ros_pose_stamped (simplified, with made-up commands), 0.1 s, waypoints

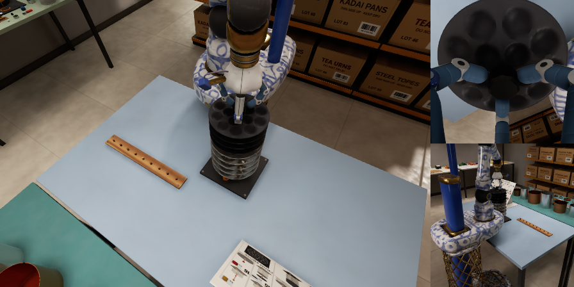R 344 208 1084, -1 0 -100, -93 -37 1, 39, tips 0 -27 132, 24 14 132, -24 14 133. Base. Camera 721 378 1515, -48 -32 -82, -52 85 -3
pose: {position: {x: 0.3438, y: 0.2077, z: 1.0842}, orientation: {x: 0.829, y: -0.560, z: -0.003, w: 0.003}}
gripper: {position: 0.0389}
thumb: {thumb_x: 0.0000, thumb_y: -0.0272, thumb_z: 0.1323}
index: {index_x: 0.0236, index_y: 0.0141, index_z: 0.1320}
middle: {middle_x: -0.0239, middle_y: 0.0139, middle_z: 0.1326}
base: {forward: 0.0000, left: 0.0000, turn_left: 0.000}

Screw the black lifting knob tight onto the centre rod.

pose: {position: {x: 0.3435, y: 0.2077, z: 1.0843}, orientation: {x: 0.828, y: -0.561, z: -0.003, w: 0.003}}
gripper: {position: 0.0330}
thumb: {thumb_x: 0.0000, thumb_y: -0.0223, thumb_z: 0.1323}
index: {index_x: 0.0206, index_y: 0.0121, index_z: 0.1320}
middle: {middle_x: -0.0199, middle_y: 0.0109, middle_z: 0.1326}
base: {forward: 0.0001, left: -0.0006, turn_left: 0.000}
